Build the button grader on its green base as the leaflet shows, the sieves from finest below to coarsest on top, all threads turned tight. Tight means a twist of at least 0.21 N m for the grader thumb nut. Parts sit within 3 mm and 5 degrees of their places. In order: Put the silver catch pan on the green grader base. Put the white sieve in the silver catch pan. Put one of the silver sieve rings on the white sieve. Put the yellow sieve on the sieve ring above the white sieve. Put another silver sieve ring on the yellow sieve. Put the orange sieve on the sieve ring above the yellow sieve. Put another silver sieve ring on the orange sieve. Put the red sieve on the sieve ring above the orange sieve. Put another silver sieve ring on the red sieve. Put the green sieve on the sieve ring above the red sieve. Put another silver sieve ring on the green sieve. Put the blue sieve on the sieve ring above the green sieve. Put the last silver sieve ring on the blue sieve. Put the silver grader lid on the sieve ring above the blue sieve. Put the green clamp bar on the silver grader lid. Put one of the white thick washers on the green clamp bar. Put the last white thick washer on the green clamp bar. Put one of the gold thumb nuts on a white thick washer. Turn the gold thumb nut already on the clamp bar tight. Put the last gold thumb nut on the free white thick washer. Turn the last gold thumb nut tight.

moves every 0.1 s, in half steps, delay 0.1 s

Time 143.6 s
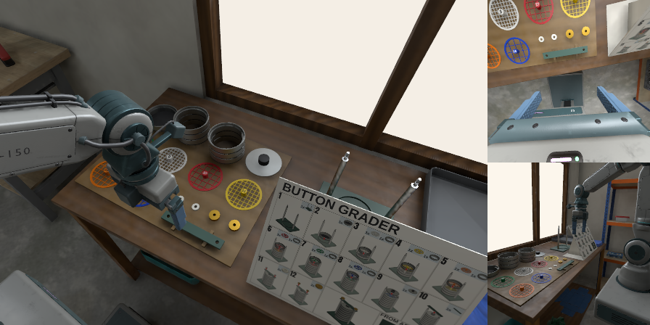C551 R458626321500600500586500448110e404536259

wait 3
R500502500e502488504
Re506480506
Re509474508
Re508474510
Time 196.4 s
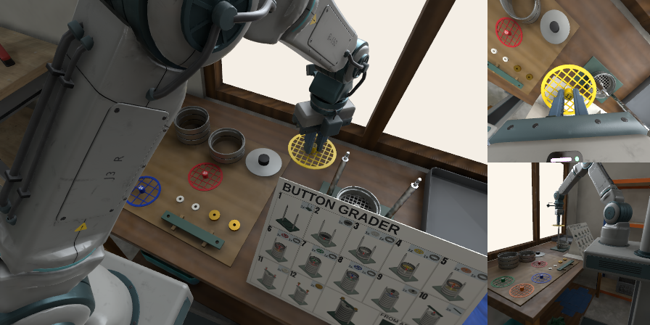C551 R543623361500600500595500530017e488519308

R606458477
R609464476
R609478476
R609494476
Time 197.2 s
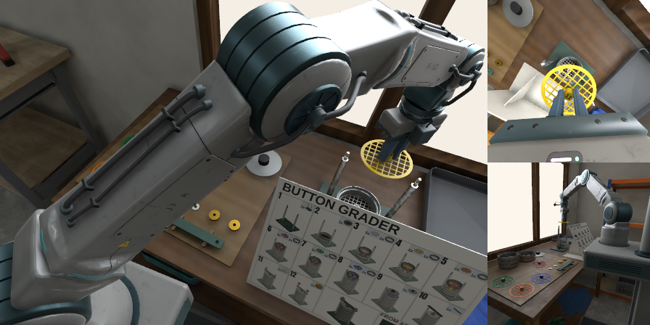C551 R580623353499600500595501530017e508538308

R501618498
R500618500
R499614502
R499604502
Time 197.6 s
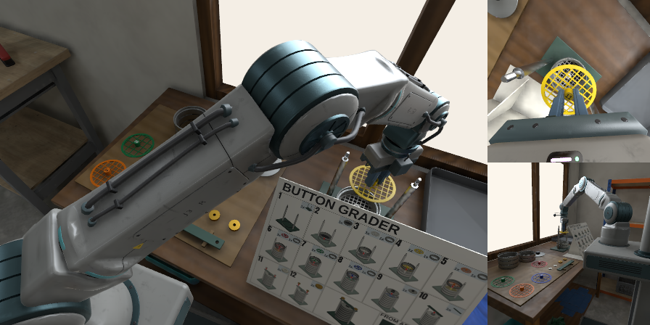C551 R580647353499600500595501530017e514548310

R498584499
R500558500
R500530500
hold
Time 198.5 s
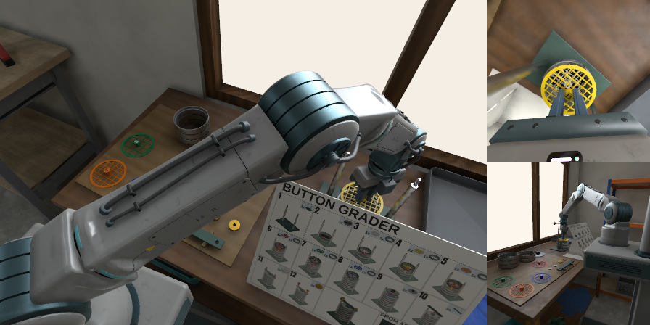C551 R580663353500600500595500530017e518558312

R497532498
R498528499
R498524499
R500520500
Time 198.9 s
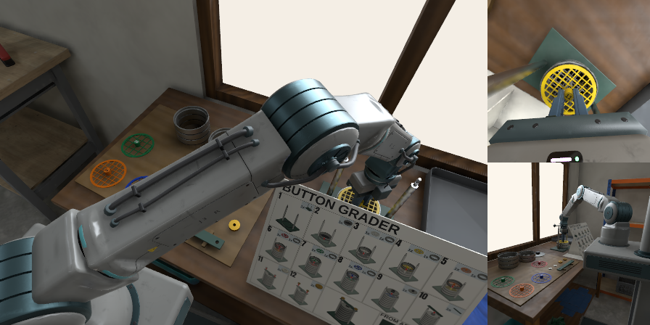C551 R580669352500600500595500530017e519561313

R500512500
hold
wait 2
R500502500500500500519
hold
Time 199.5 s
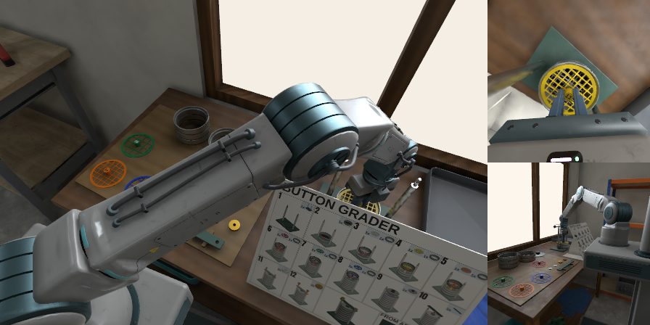C551 R580671352500600500595500530017e519563313

hold
R500498500
R500496500
R500486500
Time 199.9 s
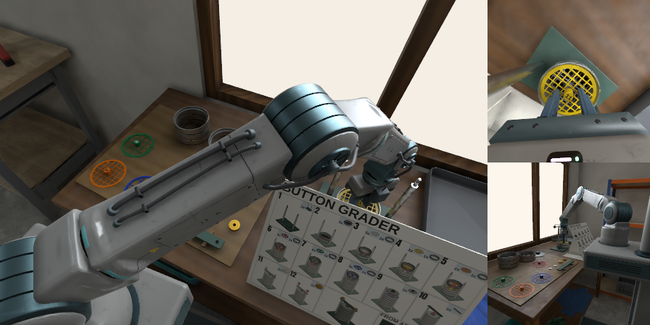C551 R580671352500600500595500530036e519563313

R500470500
R500442500
R500416500
R500396500
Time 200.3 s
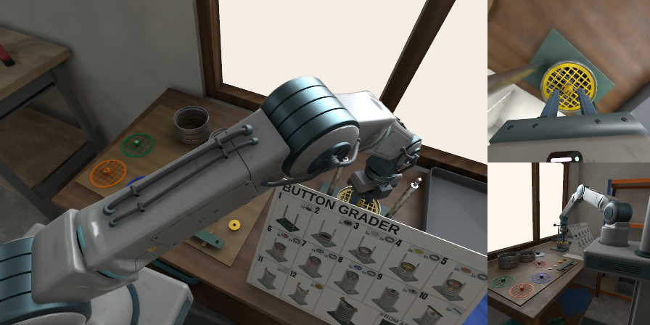C551 R580665352500600500595500530036e518559312

R500386500
R500382500
R497384501
R488388509500496500500
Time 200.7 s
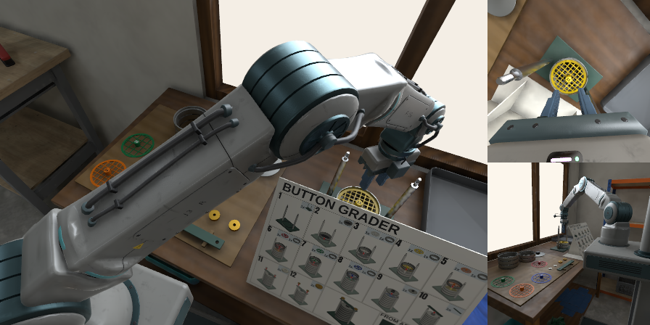C551 R580643353500600500595500530036e513547310

R473396521500492500500
R448422543500486500500
R425456560499480502500
R412490570499476502500
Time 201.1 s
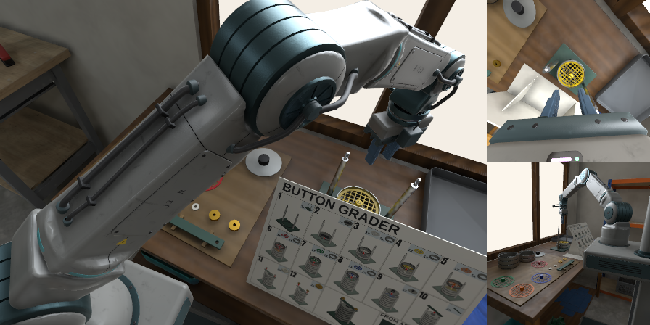C551 R575623356500600500594499535036e506536309

R411510572500476500500
R409520571500476500500
R409520571500476500500
R409522571500476500500
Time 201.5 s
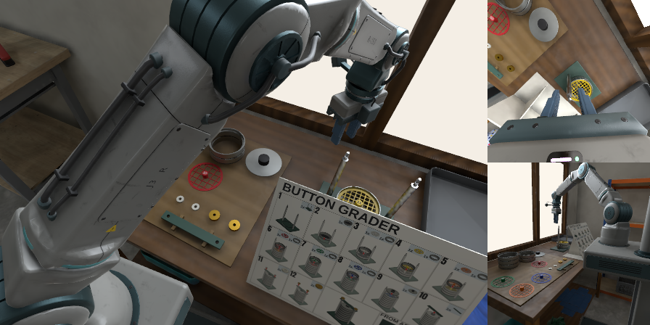C551 R556623370500600500587500550036e498531314

R409520571500476500500
R408520572500474500500
R410520573500474500500
R409522571499476502500
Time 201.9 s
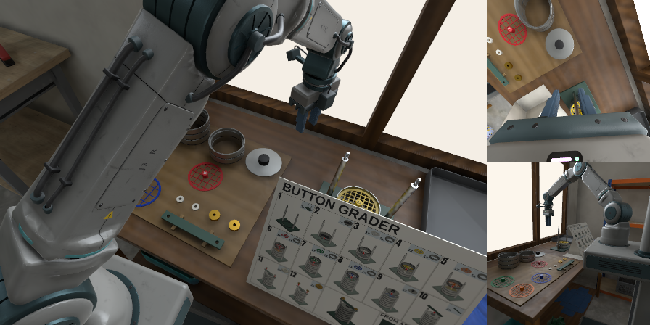C551 R538627385501600500576500564036e492530321

R409522571501476503500
R409524571502476501500
R409524571500476500497
R409524571500476500500
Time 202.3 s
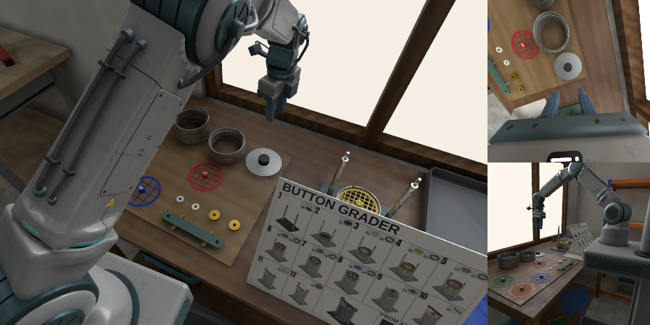C551 R519632399500600500564500577036e487532329

R411524572500476500500
R412526570500476500500
R409526571500476500500
R409528571502474501500
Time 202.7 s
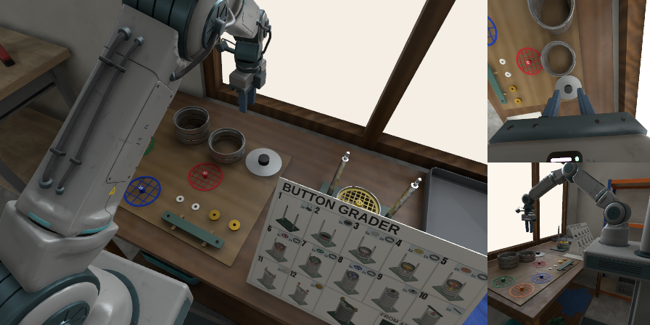C551 R501637413500600499550501586033e480537339

R409530571503474499500
R412530570500476500500
R410530569500476500500
R412532570500476500500
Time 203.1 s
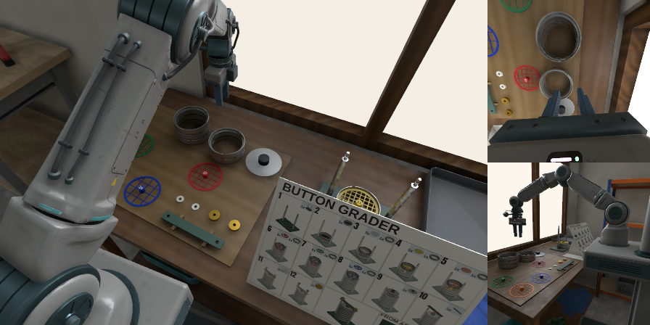C551 R482643427500600500534500594033e473546349

R413532568503476499500
R419536563503480499500
R431540554500482500500
R455538535500488500500
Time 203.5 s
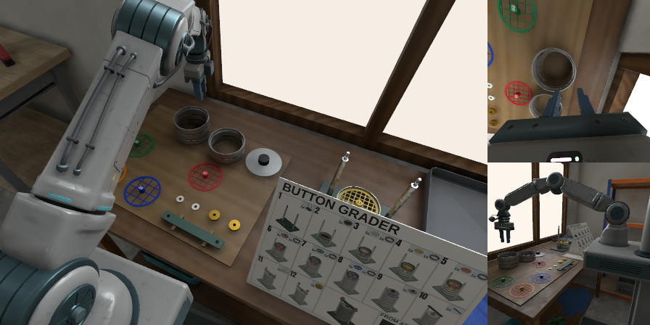C551 R464649441500600500518500598033e464558359

R478532517
R495516504
hold
R502500501500498500500
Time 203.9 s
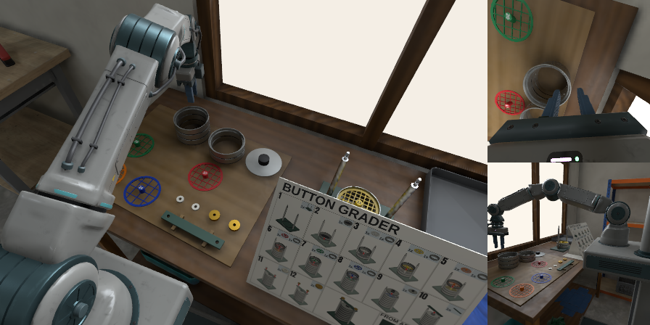C551 R458656445500600500513500599033e459566363

R500500500
hold
hold
R500508500
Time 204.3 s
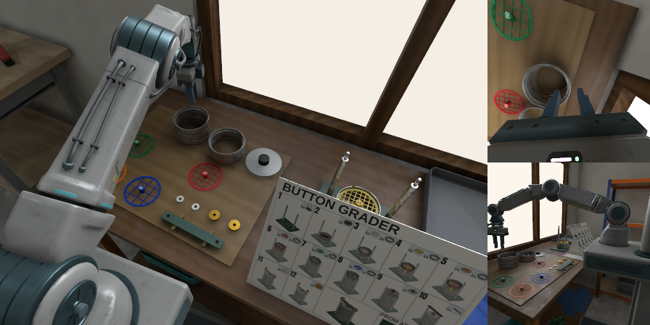C551 R458656446500600500512500599033e459567363

R503518499
R503538499
R503552499
R503556499
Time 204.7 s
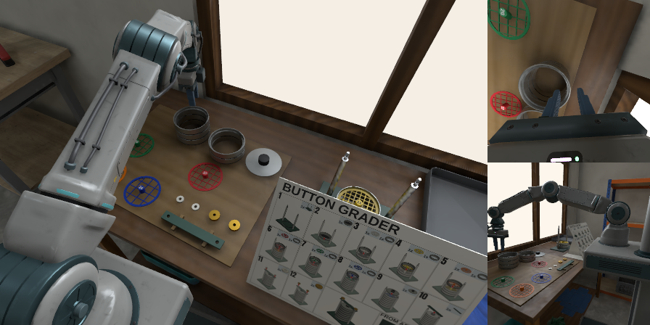C551 R458661446500600500512500599033e459569364

R503548499
R501536498
R498526499
R499514502
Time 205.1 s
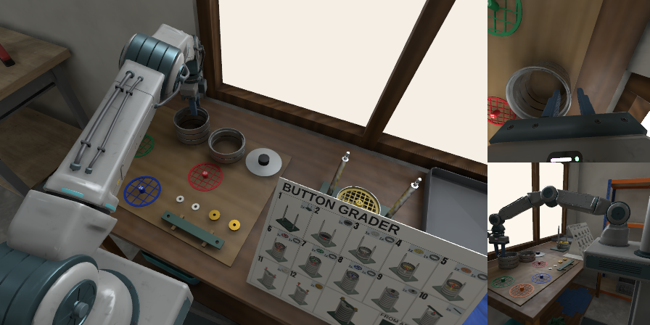C551 R459670445500600499512501599033e459575365

hold
hold
hold
R500498500502502501467
hold
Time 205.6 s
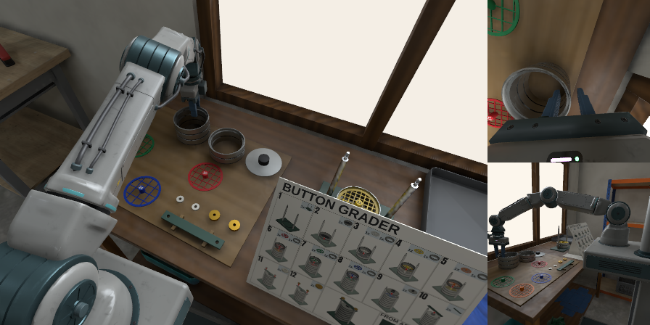C551 R459671446500600500512500599033e459576366

R501500498500500500500
hold
R500494500
R500482500
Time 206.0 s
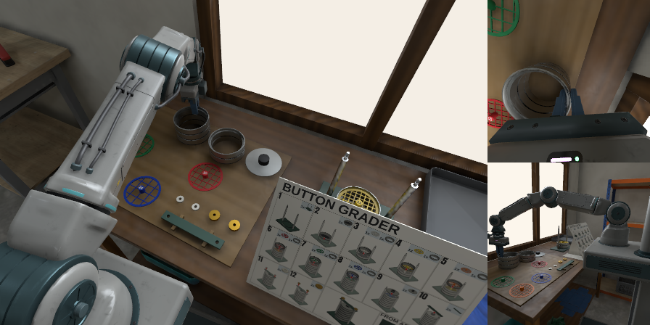C551 R459671445500600500513500599008e459576366

R509460494
R525440483
R548432468
R571438454
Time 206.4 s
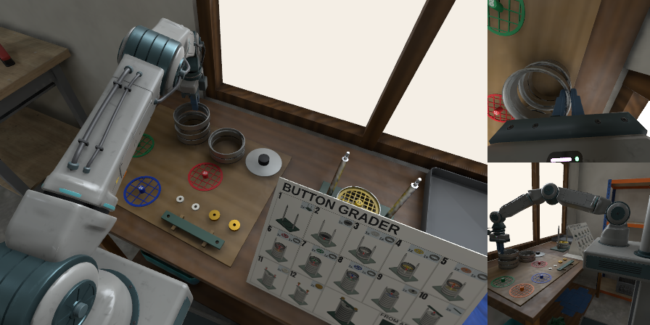C551 R461664444500600500513500599008e461570364

R583446446
R588450442
R587450443
R587450443
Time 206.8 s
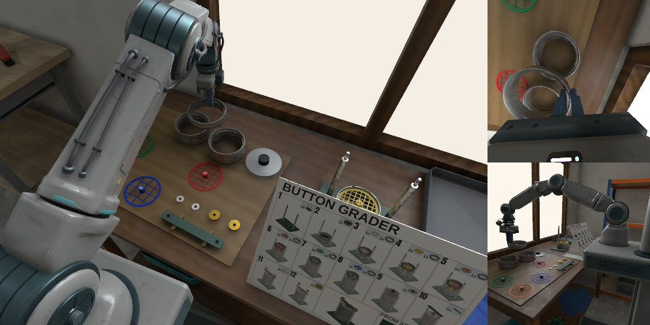C551 R476653434500600500513500599008e471556355

R588452442
R586454441
R586454441
R588456442
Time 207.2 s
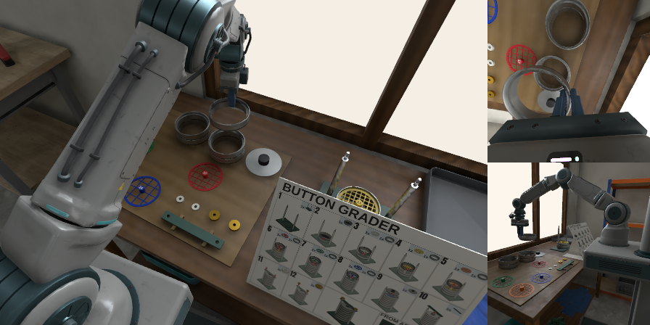C551 R494643423500600500513500599008e480546345

R591458441
R591458441
R589460440
R589460440
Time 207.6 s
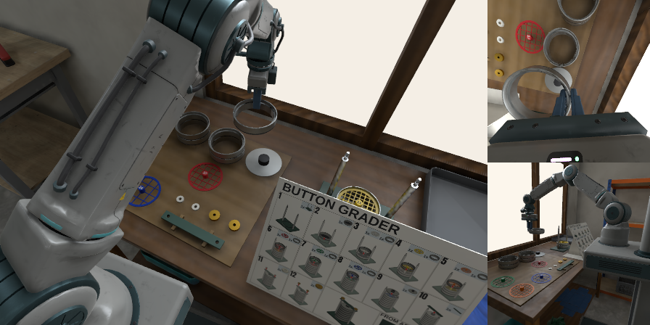C551 R512635411500600500513500599008e488539335

R589462440
R592464439
R592464439
R592464439
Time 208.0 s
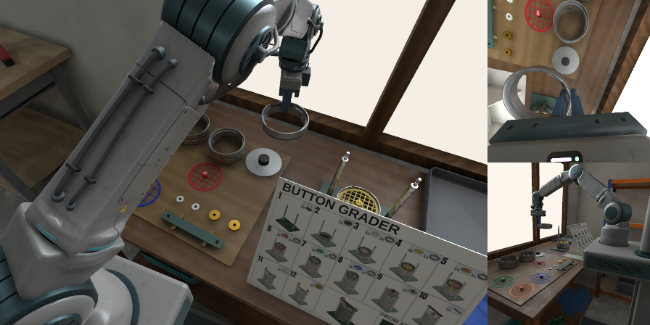C551 R531627399500600500513500599008e494536326

R589466440
R590468438
R592468439
R592466439
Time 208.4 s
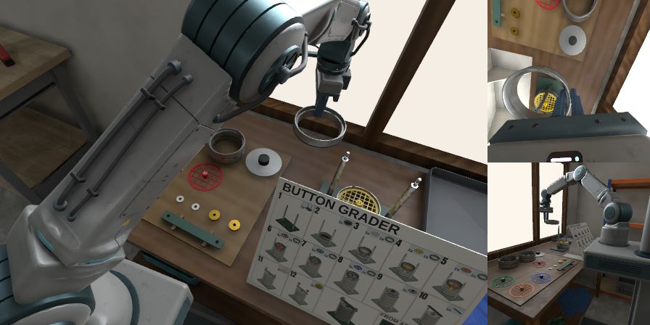C551 R549620387500600500513500599008e501537318

R592466439
R590466438
R588482442
R584508444
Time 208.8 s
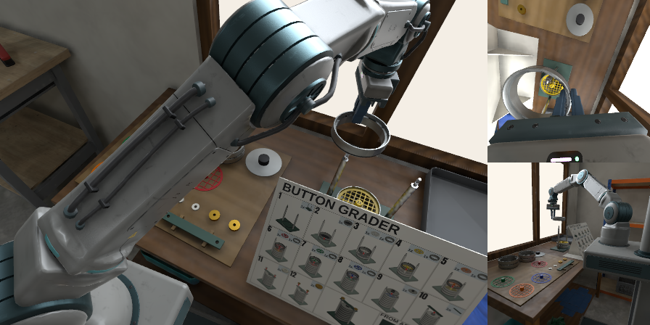C551 R568613375500600500513500599008e507541313

R564546457
R536582476
R511606493
R500614500
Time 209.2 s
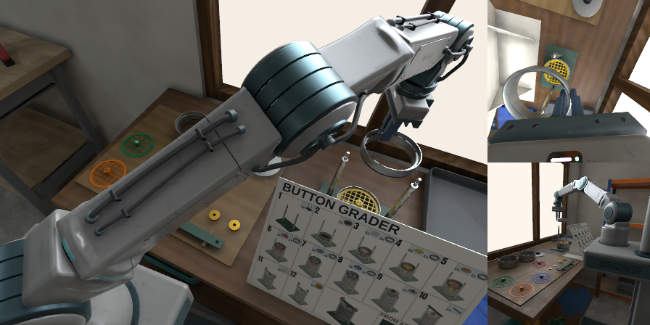C551 R581621366499600500513500599008e514550311

R499614502
R498614499
R498608499
R500600500
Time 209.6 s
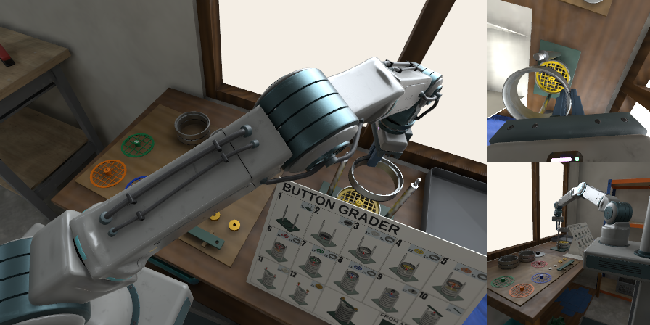C551 R582644366499600500513500599008e518558313

R500580500
R500556500
R500528500
hold
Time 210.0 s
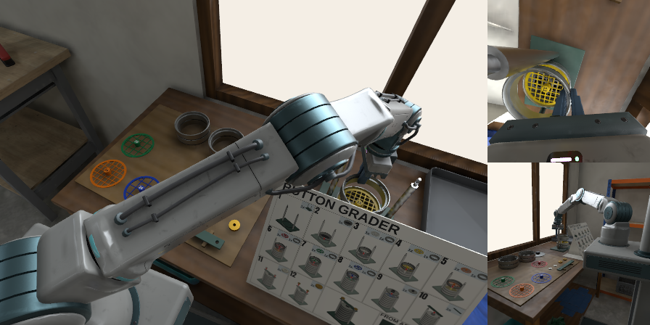C551 R582661366499600500513500599008e520567314

hold
hold
R500510500
R500520500
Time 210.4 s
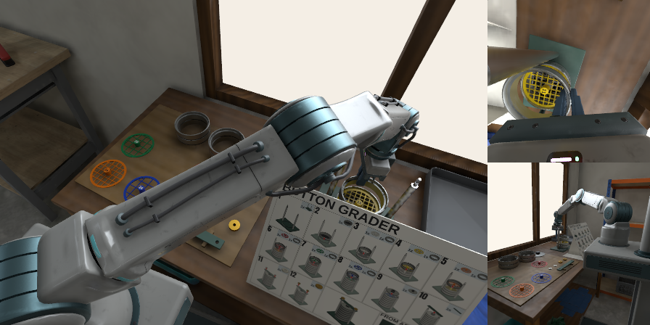C551 R582663366500600500513500599008e521568314

R500528500
R500526500
R500524500
R500518500
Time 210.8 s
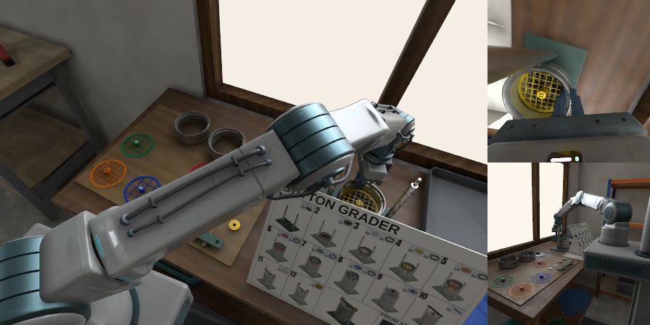C551 R582668366500600500513500599008e521571315

R500508500
hold
hold
R500502500500502500520
hold
